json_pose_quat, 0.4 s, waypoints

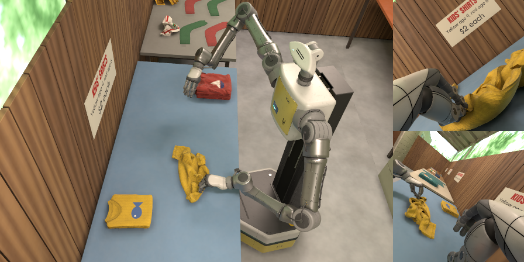R 494 -360 221, 26 34 -90, 54 73 43, 39, tips 14 23 134, 25 78 135, 6 79 135, -12 79 132. L 554 151 41, 55 -17 -82, -78 24 -57, 0, tips 18 -48 133, 27 -56 136, 5 -41 130, -11 -51 131. Base. Camera 877 1109 1590, -19 -64 -74, -97 23 4
{"right": {"position": [0.494, -0.360, 0.221], "rotation": [0.070, 0.307, 0.926, 0.207], "gripper": 0.039, "thumb": [0.014, 0.023, 0.134], "index": [0.025, 0.078, 0.135], "middle": [0.006, 0.079, 0.135], "ring": [-0.012, 0.079, 0.132]}, "left": {"position": [0.554, 0.151, 0.041], "rotation": [0.179, -0.566, 0.767, -0.242], "gripper": 0.000, "thumb": [0.018, -0.048, 0.133], "index": [0.027, -0.056, 0.136], "middle": [0.005, -0.041, 0.130], "ring": [-0.011, -0.051, 0.131]}, "base": [0.000, 0.000, 0.000]}

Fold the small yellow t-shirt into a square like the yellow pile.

{"right": {"middle": [0.006, 0.078, 0.135], "ring": [-0.011, 0.079, 0.131]}, "left": {"position": [0.552, 0.152, 0.050], "rotation": [0.176, -0.564, 0.771, -0.237], "thumb": [0.024, -0.089, 0.107], "index": [0.017, -0.026, 0.120], "middle": [0.005, -0.038, 0.128], "ring": [-0.012, -0.052, 0.131]}}
